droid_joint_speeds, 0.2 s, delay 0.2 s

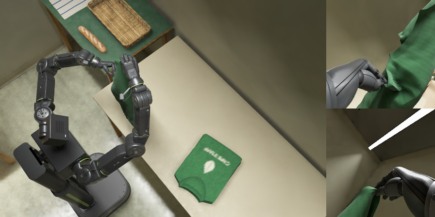R joints 114 17 -32 55 110 -52 -16, 507 -33 789, 28 91 -31, 12 29 95, 0, tips 11 37 105, 19 43 106, 3 43 107, -11 38 103, -23 40 92. L joints 88 60 -58 110 115 -40 55, 492 95 468, -14 -92 -36, -96 22 -19, 0, tips 11 -42 102, 18 -39 104, 3 -42 107, -10 -39 102, -23 -40 92. Torso joints 689. Base. Camera 181 -775 2030, 23 33 -92, 77 -64 -4

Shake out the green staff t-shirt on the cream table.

[0.00, 0.21, -0.15, 0.25, -0.24, 0.07, 0.32, 1.00, 0.000, 0.000, 0.000, 0.000, 0.000, 0.000, 0.000, 0.000, 0.000, 0.000, 0.000, 0.000, 0.000, 0.000, 0.000, 0.26, -0.03, 0.00, -0.07, -0.31, -0.15, 0.11, 1.00, 0.000, 0.000, 0.000, 0.000, 0.000, 0.000, 0.000, 0.000, 0.000, 0.000, 0.000, 0.000, 0.000, 0.000, 0.000, 0.000, 0.000, 0.000, 0.00]
